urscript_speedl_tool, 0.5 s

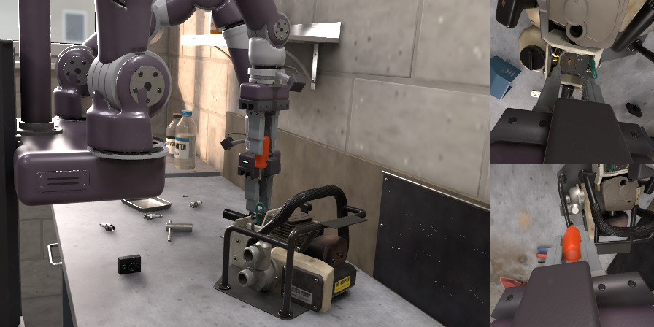R 43 181 1064, 0 100 0, 68 0 74, 25. L 49 341 1224, 3 100 4, -67 5 -74, 35. Base. Camera 1394, 1 20 98, 100 -5 0

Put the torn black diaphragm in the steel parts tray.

speedl(in_tool([0.000, 0.000, 0.000, 0.00, 0.00, 0.00]), a=5) # right
rq_move(255) # right
speedl(in_tool([0.000, 0.000, 0.001, 0.01, 0.00, 0.00]), a=5) # left
rq_move(176) # left
set_base([0.000, 0.000, 0.000])
